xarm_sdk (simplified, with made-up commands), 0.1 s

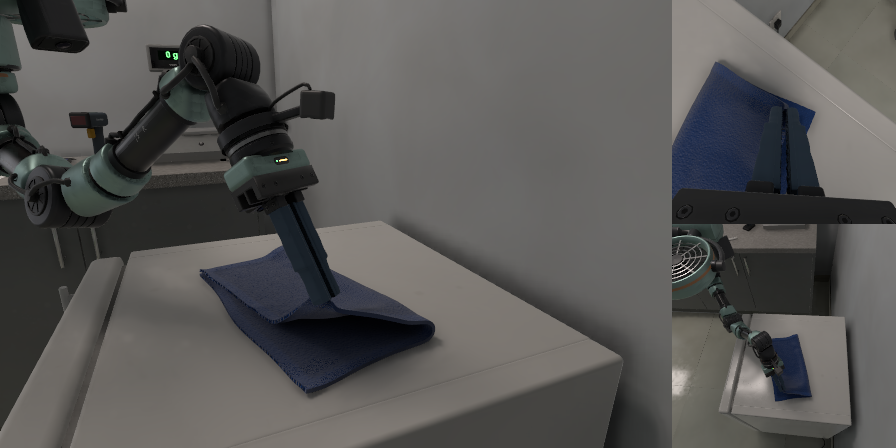R 476 -514 933, 27 -42 -87, -84 -55 0, 4. Camera 364 -844 1105, 34 89 -29, 93 -36 -1
arm.set_servo_cartesian([476.0, -514.4, 933.2, 180.0, -29.9, -56.9])
arm.set_gripper_position(43)

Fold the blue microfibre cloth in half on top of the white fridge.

arm.set_servo_cartesian([465.2, -529.9, 903.4, 180.1, -30.0, -57.3])
arm.set_gripper_position(57)
